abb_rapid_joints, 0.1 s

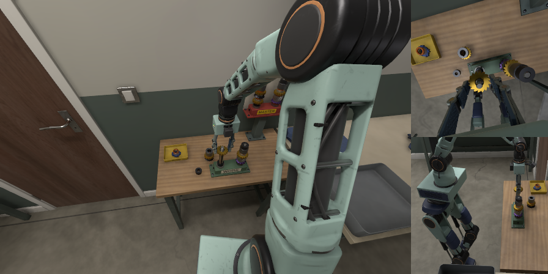R joints -3 25 12 112 -7 44 4, 465 102 193, 0 0 -100, 25 -97 0, 56. Torso joints 413. Base. Camera 0 142 750, 69 6 -72, 9 -100 0
MoveAbsJ [-3.3,24.7,11.8,111.9,-6.8,43.9,4.4], vmax, fine, tool0;
g_MoveTo 56.4;
Set_torso [412.5];
Set_base [0.0,0.0,0.0];

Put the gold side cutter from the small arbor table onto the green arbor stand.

MoveAbsJ [-3.7,26.9,11.3,112.5,-7.5,41.1,4.9], vmax, fine, tool0;
g_MoveTo 46.8;
Set_base [-0.1,-0.1,0.0];
